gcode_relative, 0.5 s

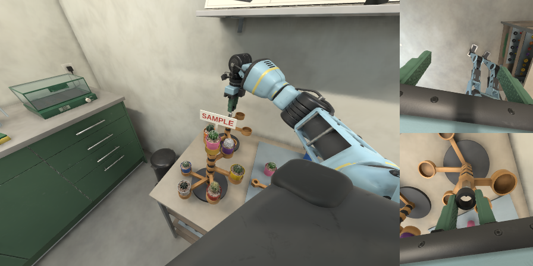R 573 -504 251, 0 0 -100, 25 -97 0, 29. L 334 396 420, 0 0 -100, 26 -97 0, 110. Base. Head -32 40. Camera 149 -45 591, 65 -41 -64, -53 -85 0

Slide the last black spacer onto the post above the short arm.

T1 G91 G1 X0.1 Y0.3 Z-22.4 A0.0 B0.0 C0.0 S17.0
